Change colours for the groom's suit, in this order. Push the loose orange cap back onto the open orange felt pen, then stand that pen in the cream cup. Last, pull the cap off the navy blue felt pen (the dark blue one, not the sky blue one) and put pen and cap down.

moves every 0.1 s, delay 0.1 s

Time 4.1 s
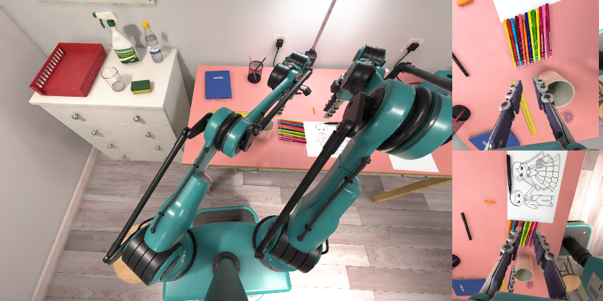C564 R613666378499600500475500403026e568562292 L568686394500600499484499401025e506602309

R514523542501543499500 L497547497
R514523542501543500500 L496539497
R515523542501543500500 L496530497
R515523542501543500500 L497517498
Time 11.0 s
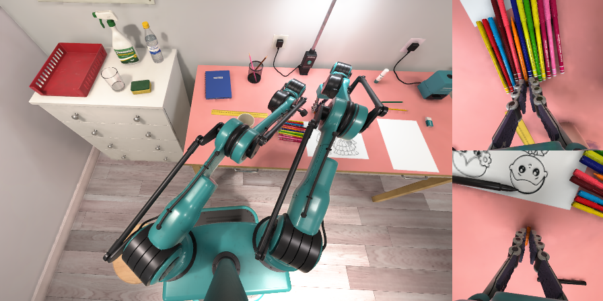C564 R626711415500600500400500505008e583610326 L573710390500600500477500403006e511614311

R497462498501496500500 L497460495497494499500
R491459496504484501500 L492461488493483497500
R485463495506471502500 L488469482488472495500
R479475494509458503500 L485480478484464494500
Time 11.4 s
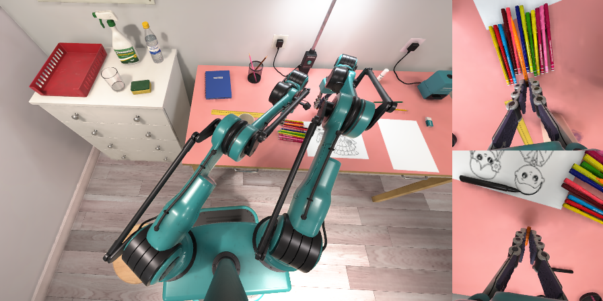C564 R625700415499600502400499496008e582603323 L572699388502600496487496401006e509608310

R476485493510451503500 L484486476482461493500
R473492492511446504500 L485488475481460493500
R473493491512445504500 L485489475481460493500
R472493491512444504500 L485488475482460493500
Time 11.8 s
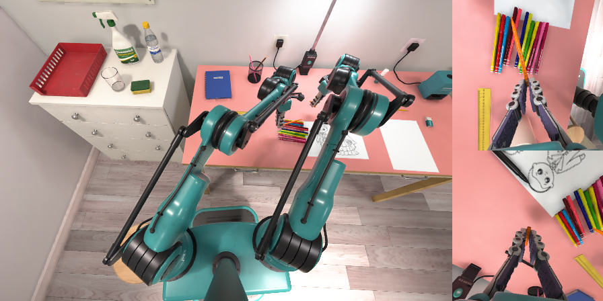C564 R617695413492599511417500444008e580592318 L568695380515597480530476407006e503599310

R472494491513444503500 L485489476482461493500
R472494491514444501500 L486490479484465494500
R473494491517445499500 L488491482486470494500
R473494492519446497500 L491493486489478496500
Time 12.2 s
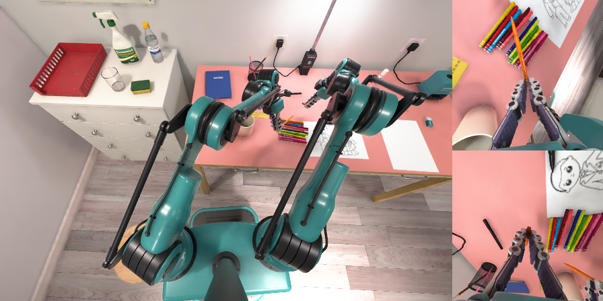C564 R608694410480597517466510406008e579587315 L563692373533590472562457434006e496590309

R473494492522447496500 L494494490493485497500
R473494492523447496500 L496496494496492499500
R473494492523448496500
R474494492522451496500
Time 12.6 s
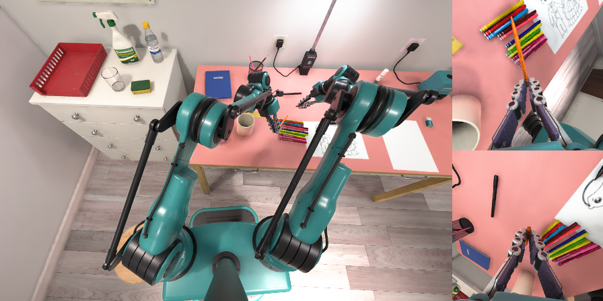C564 R599692408471592526526533409008e578582312 L561691370541587471571450450006e492586308

R476494492520456496500
R477495488516464497500
R478496483512472498500
R481497482507483499500
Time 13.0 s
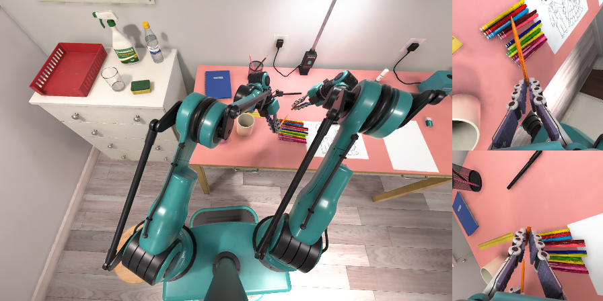C564 R592691405462588529565548441008e577579310 L561691370541587471571450450006e492586308

R485497484
R491498489
hold
hold
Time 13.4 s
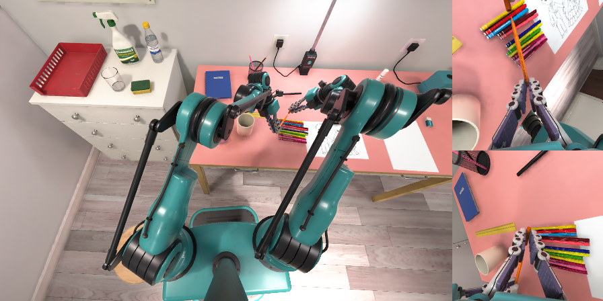C564 R587691400459586529571550450008e576577308 L561691370541587471571450450006e492586308

R499498499
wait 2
R497497496
R496497493
R494497491
R493497490
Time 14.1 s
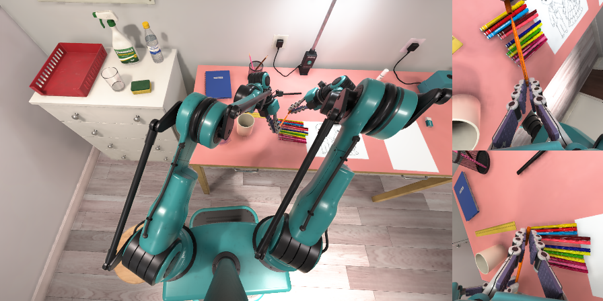C564 R587691399459586529571550450008e575576307 L561691370541587471571450450006e492586308

R493498491
R493499492
R493499493
R493499494
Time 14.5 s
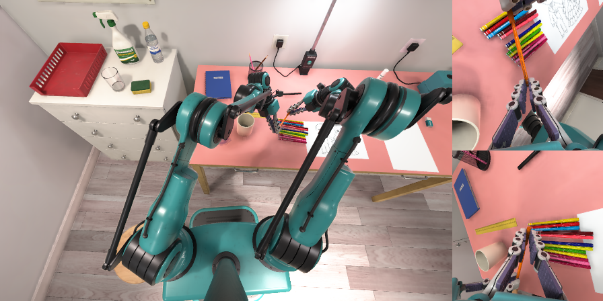C564 R585691397459586529571550450008e575574306 L561691370541587471571450450006e492586308

R494499495
R495498495
R498498496
R499497496
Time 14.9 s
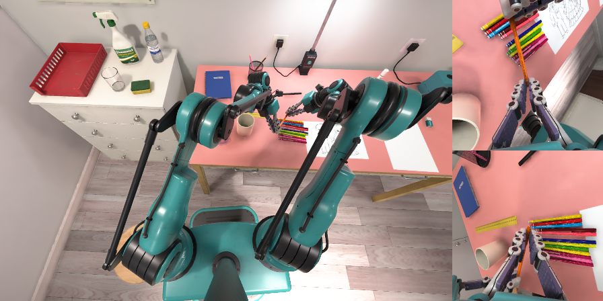C564 R583691395459587529571550450008e574573305 L561691370540587471571450451006e492586308

R501496496
R502495495500499500500
hold
R501496496
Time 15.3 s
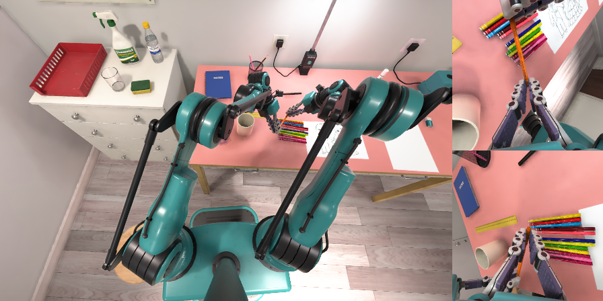C564 R583691394459587529571550450008e574573305 L561690370541587471571450450006e492586308

R499497498 L499499500
R498498499
R497499500
R497499500
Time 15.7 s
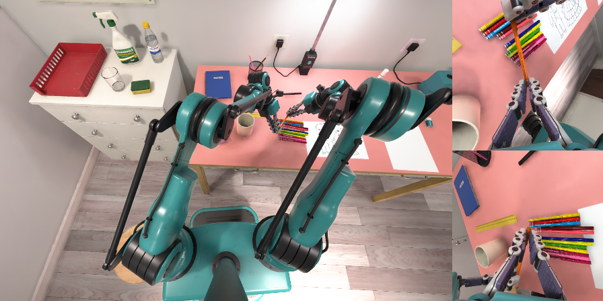C564 R583690394459587529571550451008e574573304 L562690370541587471570450449006e492586308

hold
hold
hold
R498498497
R497498495
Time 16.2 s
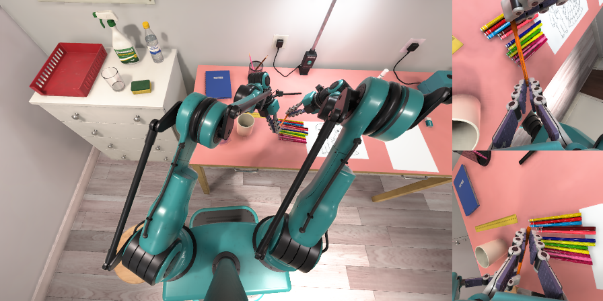C564 R583691394459587529571550451008e574573305 L561691370541587471571450450006e492586308

R495498494
R495498493
R495498493
R495498493
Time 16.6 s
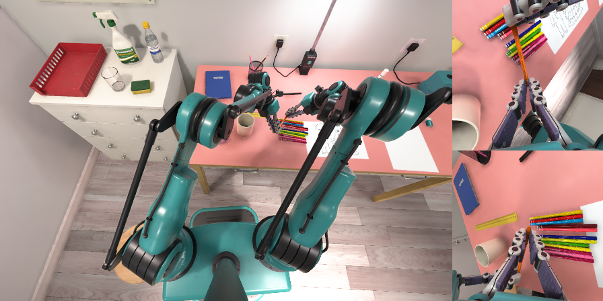C564 R582691393459587529571550451008e573572304 L561691370541587471571450450006e492586308

R495498493
R494498493
R494498493
R494498493
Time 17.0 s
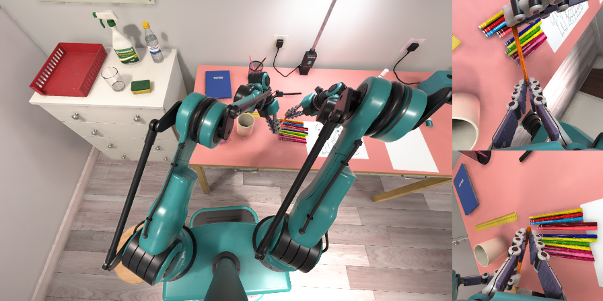C564 R582691392460587530571550451008e573571303 L561691369540587470571450450006e492586308

R494498493 L502499503501499499500
L502499503
hold
hold
R493497493
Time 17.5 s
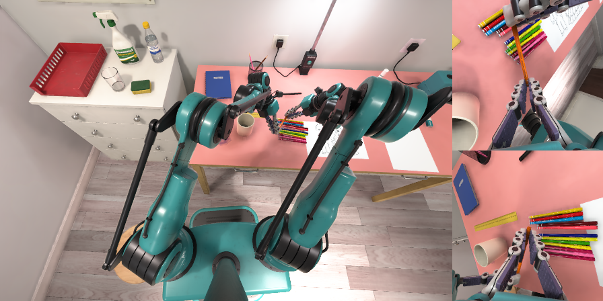C564 R581691391460587531571550451008e573571303 L561691369540587470571450450006e492586308

R492497491
R492497490
R491498489
hold
R491498490
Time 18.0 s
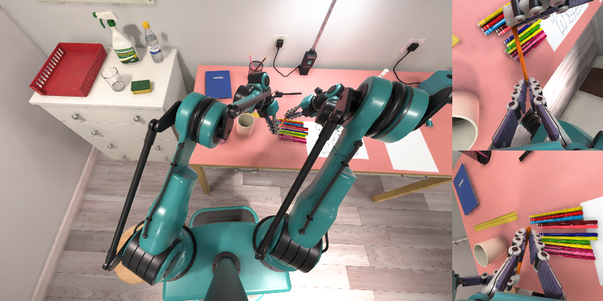C564 R581691391461587531571550451008e572570302 L560690369540587469571450450006e492586308

hold
hold
R494497494
R496497498
R498497501
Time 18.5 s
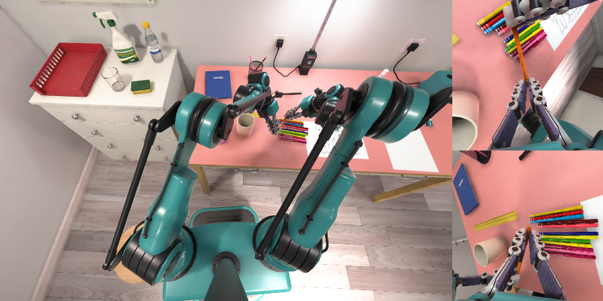C564 R581691390461587531571550450008e572570302 L560691368539587469571450450006e492586308

R500498503
R502498504
R503498504
R502498503
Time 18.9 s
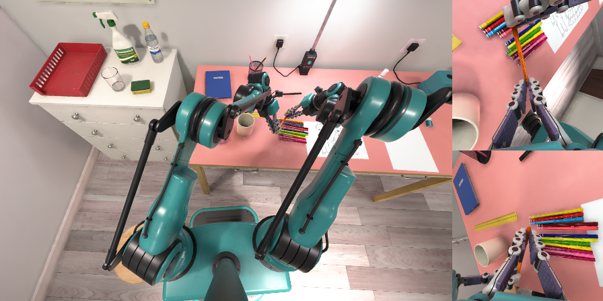C564 R581691392460587529571550451008e573571303 L561691370541587471571450450006e492586308

hold
hold
hold
L499498498500500500520
hold
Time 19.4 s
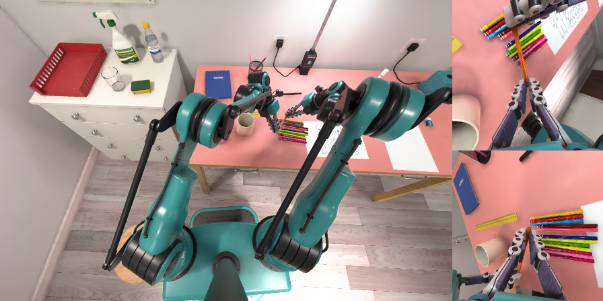C564 R582691393459587529571550451008e573572304 L562691370541587471571450450006e492586308

hold
hold
hold
hold
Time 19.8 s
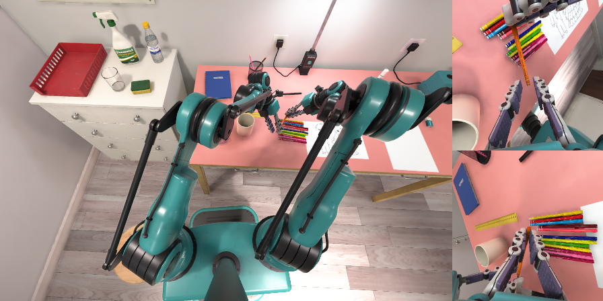C564 R582691393459587529571550451008e573572304 L562691370541587471571450451026e492586308

hold
L497494501
R500497500 L494489503
R502494503 L489479506500501500500
R504490507 L485472511501503500500
R506481514503498500500 L479470523505510502500
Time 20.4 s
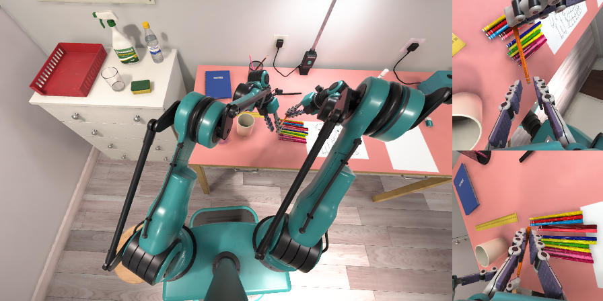C564 R582690393459587529571550451008e573572304 L560688371541587471571450450026e491585307

R504472519507494500500 L474474535510519505500
R491467515515486500500 L471481545515527507500
R474466507523479500500 L471487549517532509500
R460468496528473500500 L471491551518534509500
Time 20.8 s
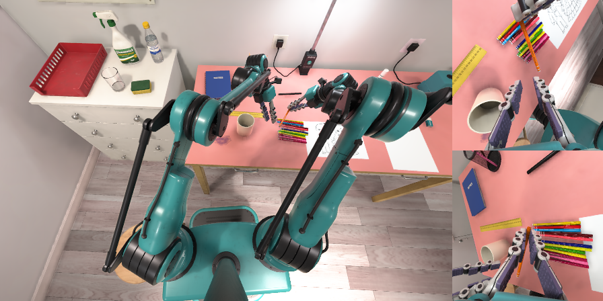C564 R584683399457585531574553458008e573571303 L553680381532591473563458435026e489586309

R452470490531471501500 L472493551519535510500
R450472487531469501500 L472494551519534509500
R450473487531469501500 L474494550519533509500
R450472487531469501500 L476494544516530508500
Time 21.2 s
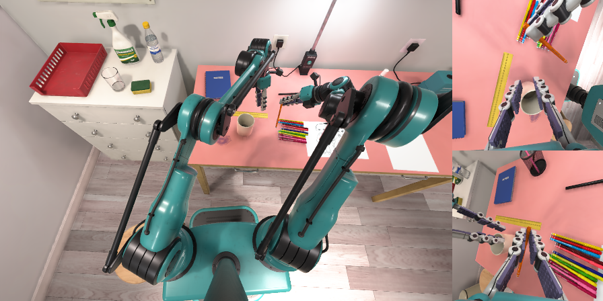C564 R570674397445572542580559502008e570566298 L544677398513598483535479409026e491594314

R449472487531469501500 L480495537514525507500
R448472486531469501500 L485496526511518506500
R449473486531469501500 L491497518508512504500
R449472485531469501500 L495498509505507502500
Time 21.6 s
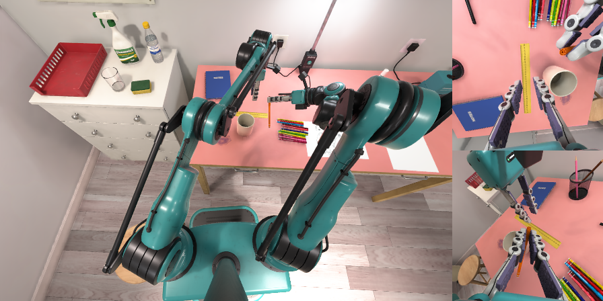C564 R553665393430557543571550549008e567564296 L537676411502600496507496400026e491599317

R449473485531469501500
R450473485531469501500
R451475486530470501500 L499498499
R458483487527474501500
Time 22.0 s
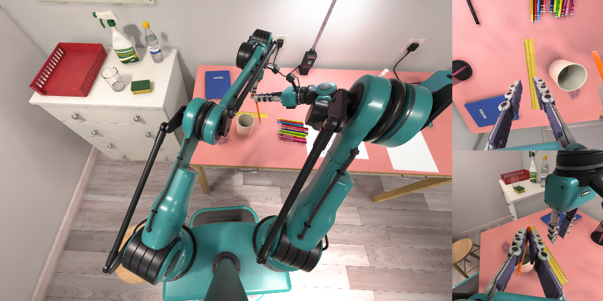C564 R537657388416543533547527584008e564564296 L536676414500600500501500400026e491599317

R465494489522478501500
R477504493514486501500
R488510496508492501500
hold
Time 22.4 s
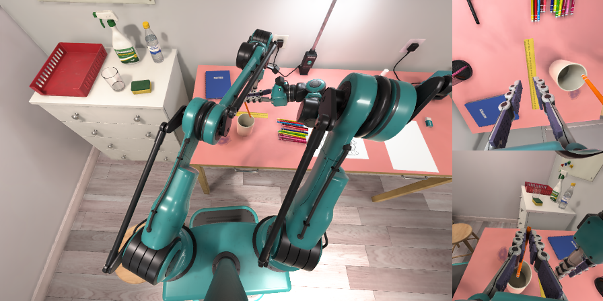C564 R524654385409535520522502597008e562565300 L536676414500600500501500400026e492599317

R498504498
R499500499
hold
hold
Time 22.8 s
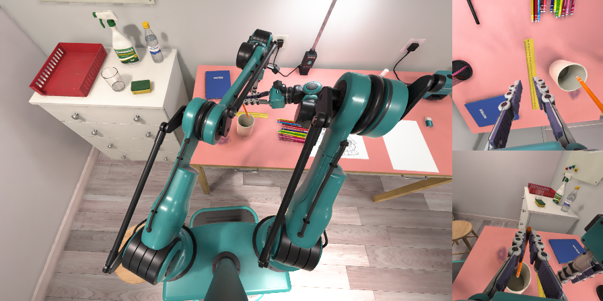C564 R523656385408534518519499598008e562567302 L536676414500600500501500400026e491599317

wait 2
R499504499499500500500
R498511499
R498525499
R498536500
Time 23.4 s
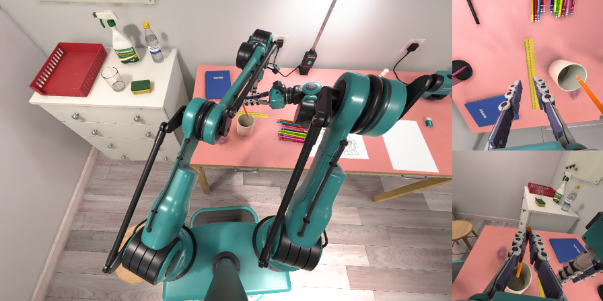C564 R523658385408534518520500598008e562568303 L536676414500600500501500400026e491599317

R499545499500500499500
R499548499
R500543498
R500536498
